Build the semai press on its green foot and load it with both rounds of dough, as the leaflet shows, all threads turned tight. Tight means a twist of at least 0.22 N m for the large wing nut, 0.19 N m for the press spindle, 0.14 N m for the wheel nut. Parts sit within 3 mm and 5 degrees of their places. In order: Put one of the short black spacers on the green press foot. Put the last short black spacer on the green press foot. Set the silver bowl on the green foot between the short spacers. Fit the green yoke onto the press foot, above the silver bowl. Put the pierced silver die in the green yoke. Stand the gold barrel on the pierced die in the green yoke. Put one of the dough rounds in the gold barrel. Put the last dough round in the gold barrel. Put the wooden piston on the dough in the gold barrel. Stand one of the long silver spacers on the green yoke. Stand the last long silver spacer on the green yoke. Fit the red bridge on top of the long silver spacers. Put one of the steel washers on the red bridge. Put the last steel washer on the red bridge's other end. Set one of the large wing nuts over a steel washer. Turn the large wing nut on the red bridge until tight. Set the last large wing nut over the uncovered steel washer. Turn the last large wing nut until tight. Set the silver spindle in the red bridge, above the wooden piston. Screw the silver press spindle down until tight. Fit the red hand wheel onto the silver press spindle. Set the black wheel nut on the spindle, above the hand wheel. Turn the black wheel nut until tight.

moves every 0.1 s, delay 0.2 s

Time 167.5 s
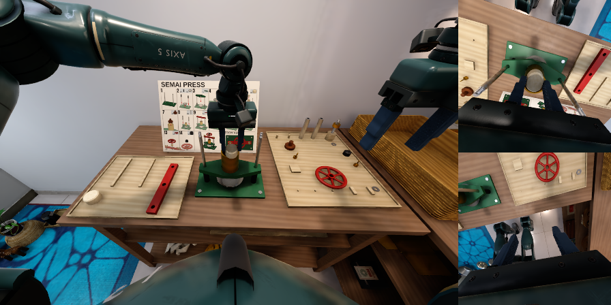C542 R572542304500600501600500497070e628513262 L503571336500600500400500499034e435503307 E502542

L498498508
L497498514
L497501512
L499504505
L500508502
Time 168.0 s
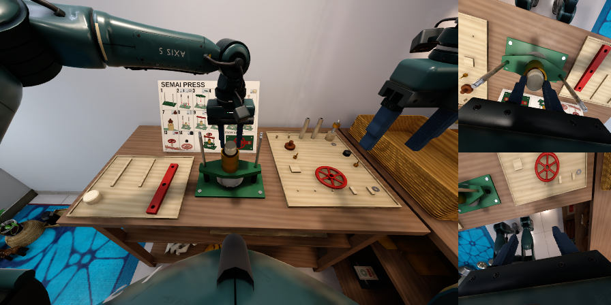C542 R572542304500600501600500497070e628513262 L502571339500600500400500499034e436503307 E502542

L500513500
L500513500
L500510500
L500506500
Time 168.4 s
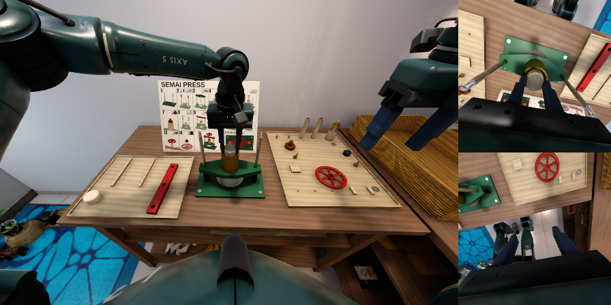C542 R572542304500600501600500497070e628513262 L502575340500600500400500500034e436505308 E502542

hold
hold
L500501500500500500516
hold
hold
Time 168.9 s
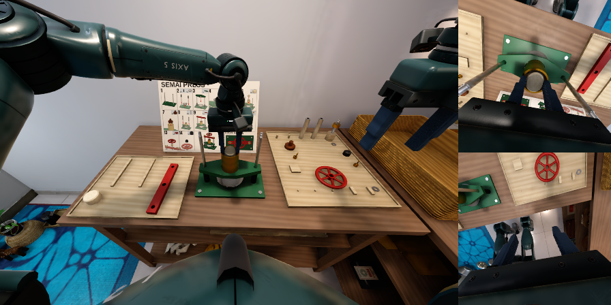C542 R572542304500600501600500497070e628513262 L502577340500600500400500500034e436506309 E502542

hold
hold
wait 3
L499492500
L498482499
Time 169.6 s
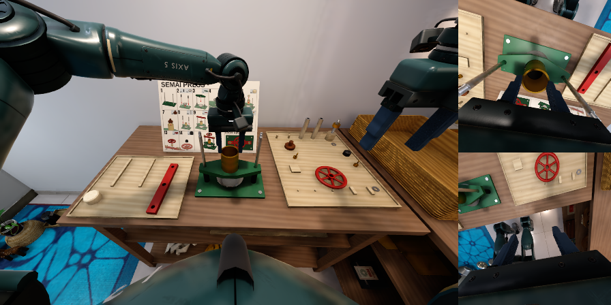C542 R572542304500600501600500497070e628513262 L502577340500600500400500500050e436506309 E502542

L494475492500497499500
L487477483500494500500
L476489470500491500500
L467503460500488500500e462486481
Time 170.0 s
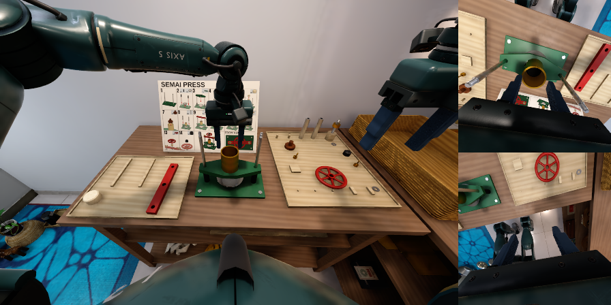C542 R572542304500600500600500497070e628513262 L501571339500600500400500498050e434503307 E502542

L463511455500486500500e460488478
L462512455500485501500
L458512458500484501500
L453514463500484500500
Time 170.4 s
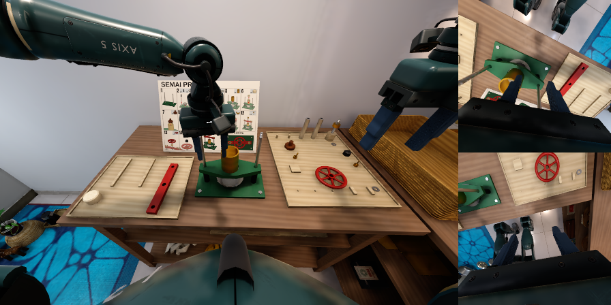C542 R572542304500600500600500497070e628513262 L490569326500600500401501484050e419497299 E502542

L448516472500484500500
L444517481499483501500e452515466
L442517492499483501500e450530466
L440517500499484500503e448547465
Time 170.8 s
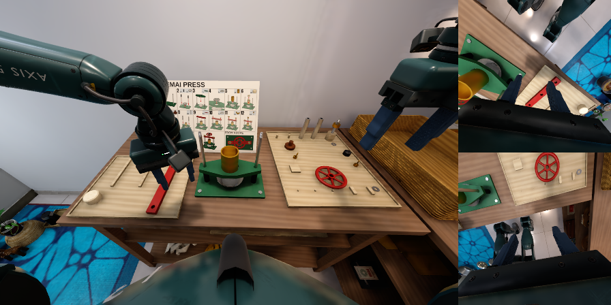C542 R572542304500600500600500497070e628513262 L469576307501600501409501459050e400498288 E502542

L439518505499485501500e453554463
L439519507500485501500e463553459
L438519508500485501500e472548456
L438518508500485501500
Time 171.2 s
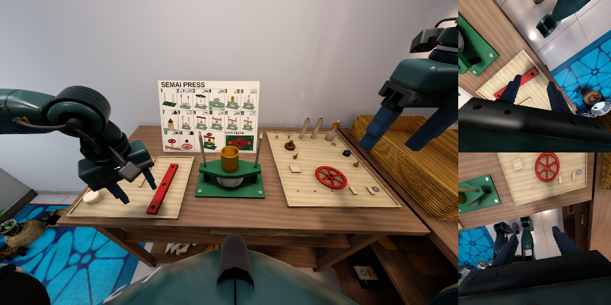C542 R572542304500600501600500497070e628514262 L445583305501600500421501439053e378516272 E502542

L438518508499485502500
L440518508499485502500
L444519510500488501500
L450519512500491501500
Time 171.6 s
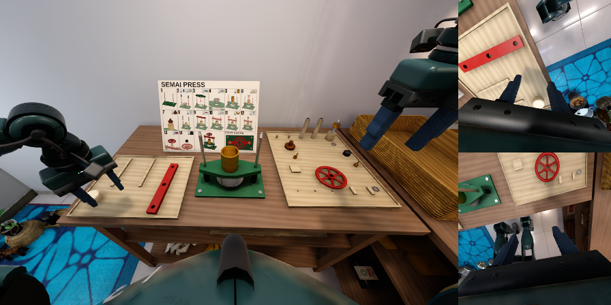C542 R572542304500600501600500497070e628513262 L420590309501600500436501423053e369533254 E502542

L457518515500494501500
L464517517
L473515515
L482511511
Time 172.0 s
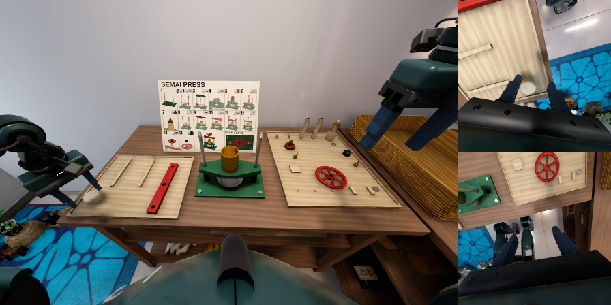C542 R572542304500600501600500497070e628513262 L399598314501600500448500415053e367539246 E502542

L491505506
L497502502
L499500500500500500500
hold
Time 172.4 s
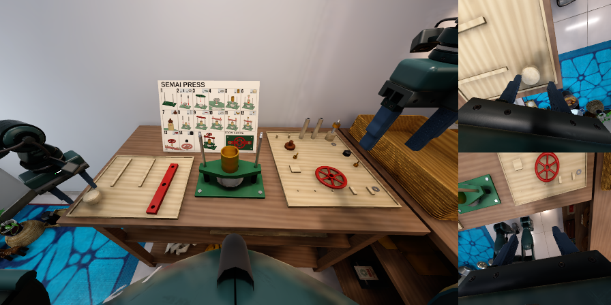C542 R572542304500600501600500497070e628513262 L390603319500600500448500415053e368538248 E502542

L500500500
hold
hold
L503506503
L505513505
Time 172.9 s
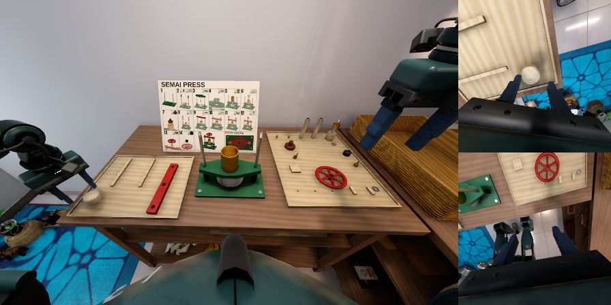C542 R572542304500600501600500497070e628513262 L390603319500600500448500415053e368538248 E502542

L504517505
L503518503
L502516502
L500513501
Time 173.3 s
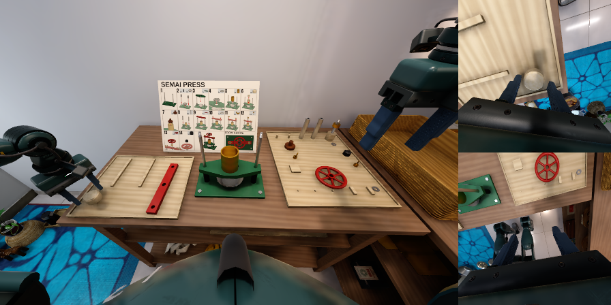C542 R572542304500600501600500497070e628513262 L392609321500600500448500415053e368537251 E502542

L500508500
hold
L500500500
L500499500500500500497
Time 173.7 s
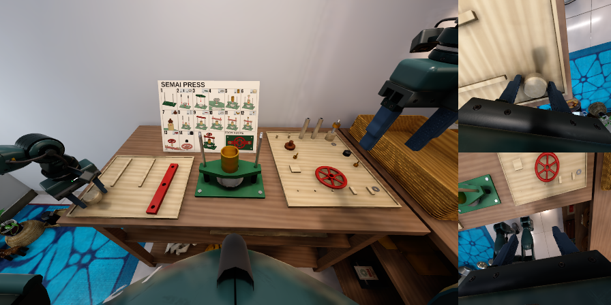C542 R572542304500600501600500497070e628513262 L392613321500600500448500415053e368537253 E502542

hold
L500500500500500500497
hold
L500500500500500500497
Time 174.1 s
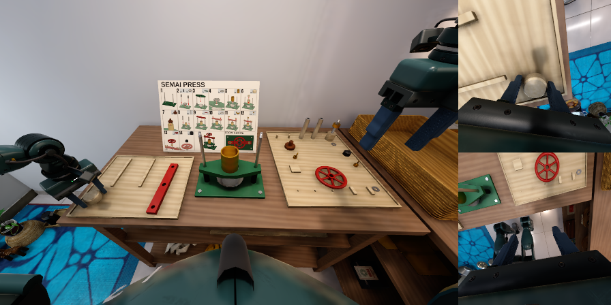C542 R572542304500600501600500497070e628513262 L392613321500600500448500415048e368537253 E502542

hold
L500500500500500500497
hold
hold
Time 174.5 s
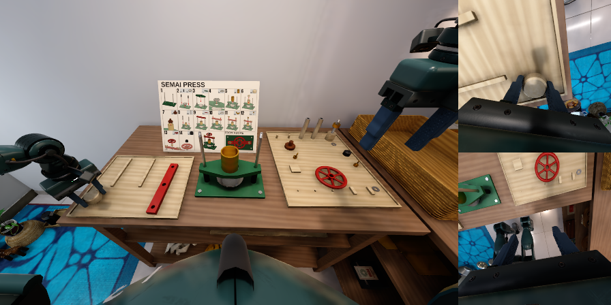C542 R572542304500600501600500497070e628513262 L392613321500600500448500415045e368537253 E502542

hold
L500500500500500500497
L500500500500500500496
hold
hold
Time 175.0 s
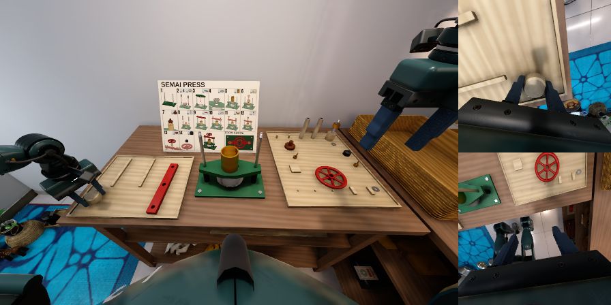C542 R572542304500600501600500497070e628513262 L392613321500600500448500415040e368537253 E502542

hold
L500491500500500500497
L501482500500500500496
L510475500500502500509
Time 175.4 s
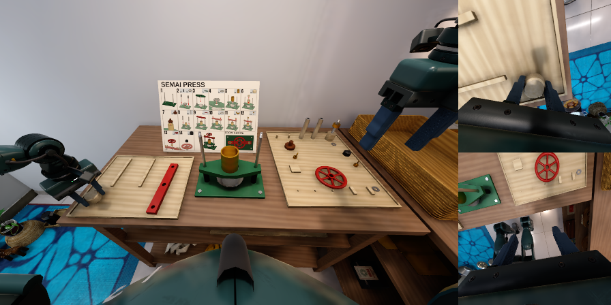C542 R572542304500600501600500497070e628513262 L392613321500600500448500415038e368537253 E502542

L521472499500504500497
L536470498500507500500
L548470498500509500500
L554469498500510500500
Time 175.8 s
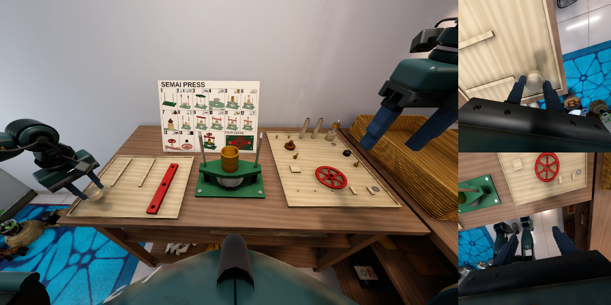C542 R572542304500600500600500497070e628513262 L398602321500600500445500417036e368537252 E502542

L554470498500510500500
L554470498500510500500
L555469498500510499500
L555469497500511499500e520473534
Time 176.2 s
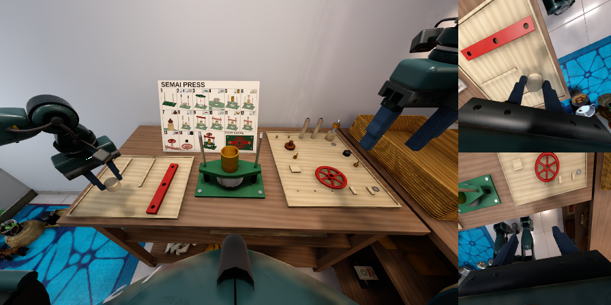C542 R572542304500600501600500497070e628513262 L421589320500600500433500426035e371531261 E502542

L555470497500511499500e524470534
L555470497499510499500
L555470497499510499500
L556473500500511499500
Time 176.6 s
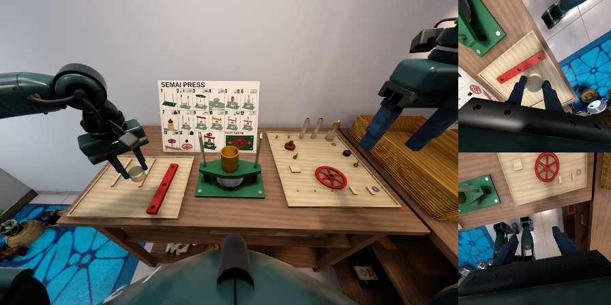C542 R572542304500600501600500497070e628513262 L441577318500600500423500436035e379520276 E502542

L557477503500511499500
L559486509500511499500e548480533
L558496515500511499500e551488532
L556507522500511500500e552497531
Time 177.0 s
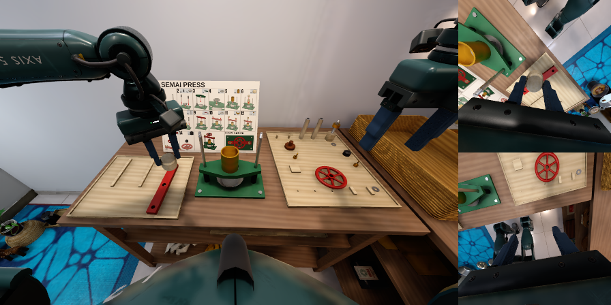C542 R572542304500600501600500497070e628513262 L465566318500600500414500449035e395509291 E502542

L553514526500511499500e552505529
L548518527500510499500
L540517525500508499500
L528514519500506499500
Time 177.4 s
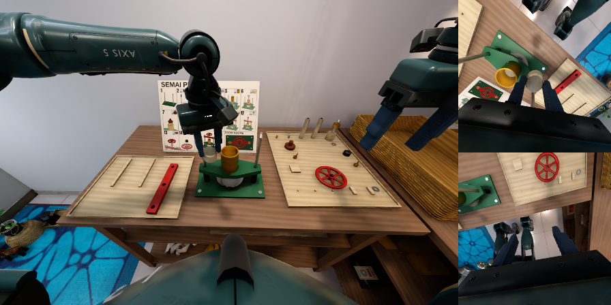C542 R572542304500600501600500497070e628513262 L492568328500600499406500465035e418507304 E502542

L517509513501504500500
L509505507
L504504504
L500504503500500499500
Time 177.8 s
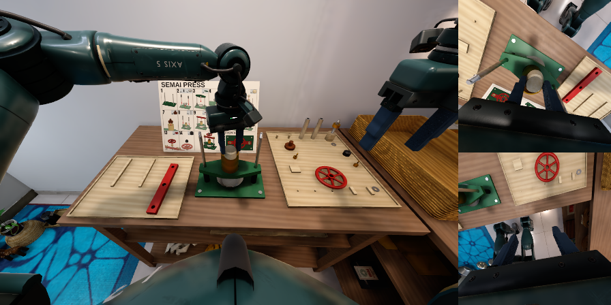C542 R572542304500600501600500497070e628514262 L503572335500600500404500473035e432511310 E502542

hold
hold
hold
hold
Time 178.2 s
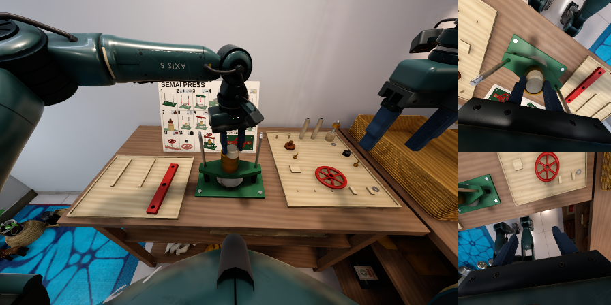C542 R572542304500600501600500497070e628514262 L504573336501600500404500473035e434511311 E502542

L495498507
L493495512
L494497510
L497503505
L498509502
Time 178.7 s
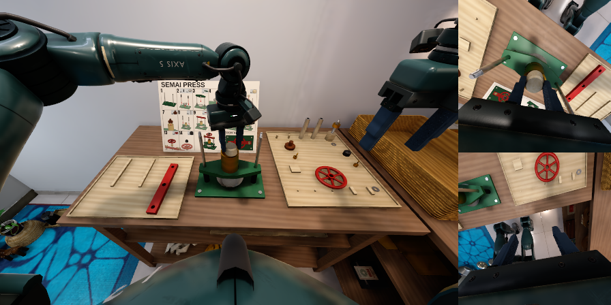C542 R572542304500600500600500497070e628514262 L502572338500600500404500473035e433512311 E502542

L499512501
L499513501
L500511500
L500506500
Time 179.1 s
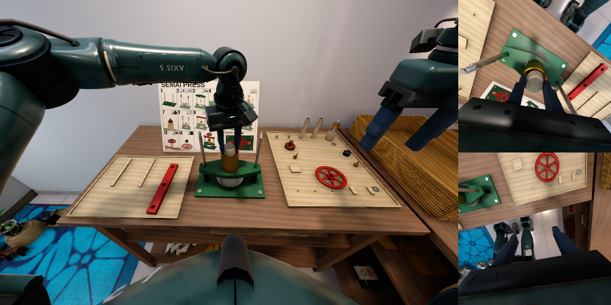C542 R572542304500600501600500497070e628513262 L502575339501600500404500473035e433513311 E502542

hold
hold
L500504500500500500516
hold
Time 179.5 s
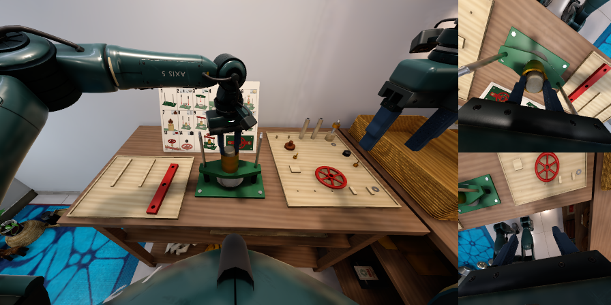C542 R572542304500600501600500497070e628514262 L502577340500600500404500473035e433514312 E502542

hold
hold
hold
hold
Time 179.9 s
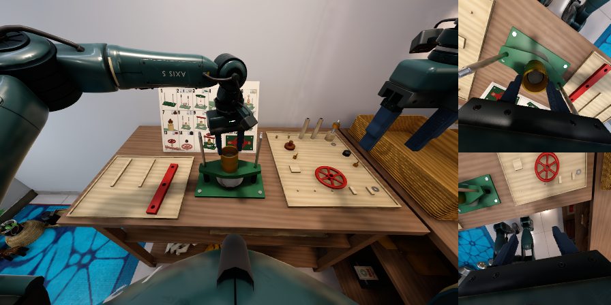C542 R572542304500600501600500497070e628514262 L502577340501600501404501473050e433514312 E502542

R500505509501499500497 L499493499
R500512518502499500496 L497482498
R500520529503498500500 L491471492
R500526538505497500497e495503513 L482469483
R500531545506497500500e494505516 L469473472
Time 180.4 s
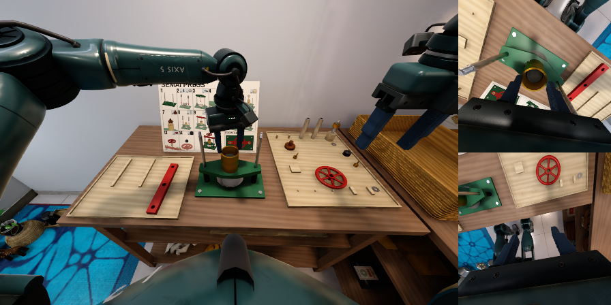C542 R572544308500600502600500497066e627514263 L501574339500600500404500473051e432512311 E502542

R500533549507497500497e493506518 L458480463
R500535551507497500500e491507521 L454484459500500501500
R500535552507496500497e490508522 L452484459
R501535552507496500500 L449483463
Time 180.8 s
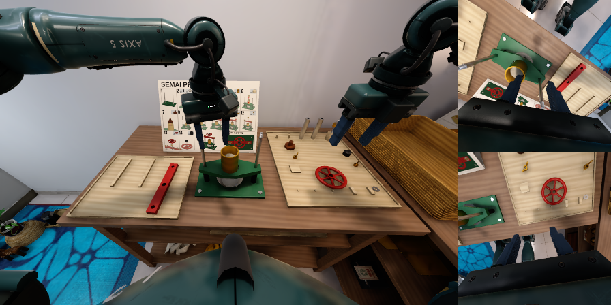C542 R572555324500600508600500501060e625516270 L492563330501600500404501473051e418506304 E502542

R501535552507497500497 L445482469e451502461
R500534552507497501500 L442481478
R499534551507496501497 L441480486
R500535552507496501500 L442480493500500501500
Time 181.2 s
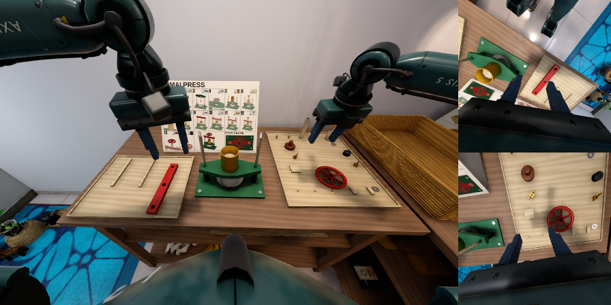C542 R572572349499598518600500507054e620520280 L468555312500600501404500473051e396506290 E502542

R500534551507497500497 L447482497
R500531547507497500500 L459487499
R499527542506497501497e479515520 L472491499499500501500
R500520532505498501500e483511515 L486495500
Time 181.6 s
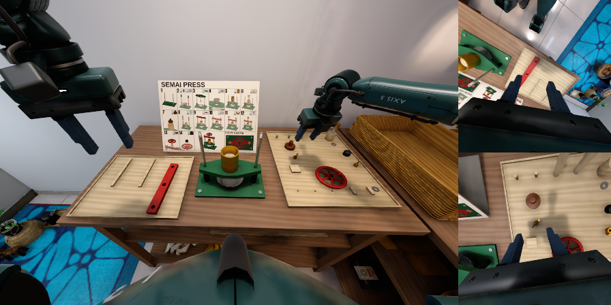C542 R572587371497596527599500512048e612527291 L444547308500600501404501473051e380513274 E502542

R500514522504499501497
R500506511
R500502504501500500497 L500500500
hold
